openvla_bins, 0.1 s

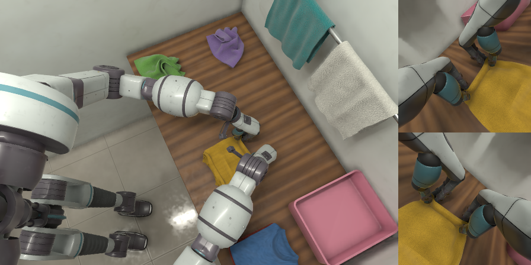R 234 120 1144, -6 37 93, 79 -55 27, 4, tips 21 40 154, 30 64 155, 5 64 155. L 179 20 1179, -8 39 92, -100 -3 -8, 1, tips 22 -42 154, 30 -63 155, 4 -63 154. Base. Camera 1148, 0 -33 -94

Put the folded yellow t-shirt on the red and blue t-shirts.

125 127 120 128 128 128 0 128 128 128 128 128 128 128 128 128 125 127 120 128 130 129 0 128 128 128 128 128 128 128 129 128 128 128 128
